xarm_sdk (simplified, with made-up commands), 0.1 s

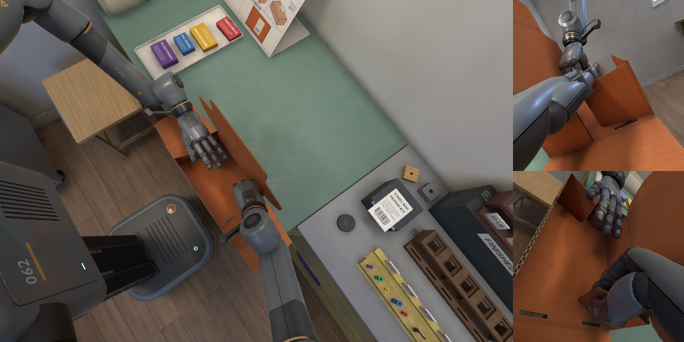R 439 -101 817, 6 -2 -100, 31 95 0, 0, tips 17 37 123, 24 51 125, 6 49 123, -13 47 120. L 402 97 789, -14 -50 -86, -14 87 -48, 26, tips 57 -103 74, 33 -142 96, 6 -150 105, -22 -145 96. Base. Camera 377 -180 1595, 18 16 -97, 82 -56 6
right.set_servo_cartesian([439.0, -101.4, 817.1, -179.8, 3.6, 161.7])
right.set_gripper_position(0)
right.move_thumb(16.8, 37.0, 123.1)
right.move_index(23.8, 50.8, 124.7)
right.move_middle(5.6, 49.2, 123.1)
right.move_ring(-12.6, 47.3, 120.0)
left.set_servo_cartesian([401.7, 97.5, 788.9, -150.8, -11.2, -176.9])
left.set_gripper_position(232)
left.move_thumb(57.2, -103.4, 73.8)
left.move_index(33.3, -142.2, 96.2)
left.move_middle(5.6, -150.1, 105.1)
left.move_ring(-21.9, -144.9, 96.4)
base.move(0.0, 0.0, 0.0)

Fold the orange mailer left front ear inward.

right.set_servo_cartesian([448.4, -104.4, 806.0, -179.4, 3.2, 161.7])
right.move_thumb(20.9, 66.2, 109.7)
right.move_index(21.8, 32.8, 115.9)
right.move_middle(5.6, 41.9, 119.3)
right.move_ring(-12.7, 45.1, 119.1)
left.set_servo_cartesian([408.2, 100.1, 773.7, -151.8, -12.3, -177.0])
left.set_gripper_position(251)
left.move_thumb(60.2, -102.4, 74.8)
left.move_index(33.4, -142.2, 96.2)
left.move_middle(5.6, -153.3, 100.6)
left.move_ring(-21.9, -143.7, 98.1)
